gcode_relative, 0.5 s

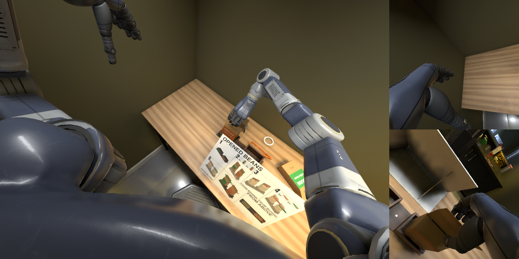R 535 -85 1032, 5 16 -99, -95 31 0, 41, tips 15 19 124, 21 75 125, 4 74 125, -12 75 122, -28 77 109. L 386 303 1430, 0 0 -100, -100 0 0, 96, tips 15 12 123, 21 -106 124, 4 -106 125, -12 -107 122, -28 -104 102. Base. Head 17 61. Camera 98 22 1620, 47 15 -87, 30 -95 0

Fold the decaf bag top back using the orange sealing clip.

T1 G91 G1 X-3.1 Y-9.9 Z57.4
T2 G91 G1 X-0.2 Y-0.3 Z0.3
